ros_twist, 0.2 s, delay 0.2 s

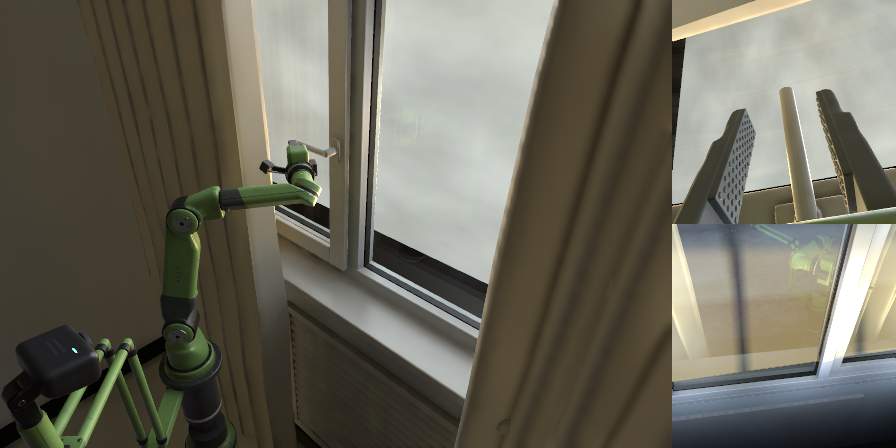R 292 252 1450, -18 98 -1, 0 0 100, 46. Camera 383 -830 1892, 2 85 -52, 100 -2 0

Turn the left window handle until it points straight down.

twist: {linear: {x: 0.025, y: 0.097, z: -0.007}, angular: {x: 0.04, y: 0.00, z: 0.03}}
gripper: {position: 0.006}
